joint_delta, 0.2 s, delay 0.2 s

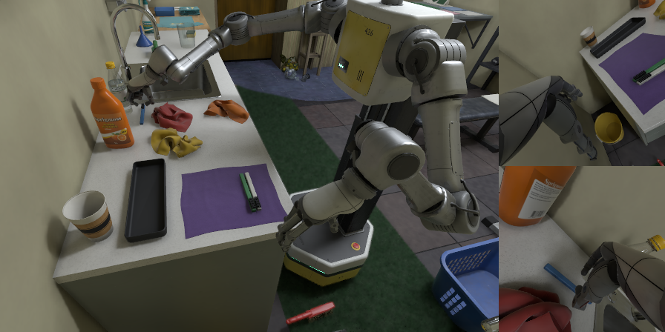R joints 70 43 -81 63 45 -49 55, 874 -313 969, 8 -21 -98, 100 -3 8, 12, tips 16 30 122, 18 71 124, 7 47 80, -11 44 71. L joints 4 44 18 130 46 -97 16, 499 480 1032, 0 0 -100, -100 2 0, 104, tips 9 10 133, 25 -112 135, 6 -113 135, -11 -113 131. Torso joints 791. Base. Camera 727 755 1505, -23 -72 -66, -96 28 3

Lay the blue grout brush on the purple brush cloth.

R484472498450488532495500i500499500m500500499r500500500
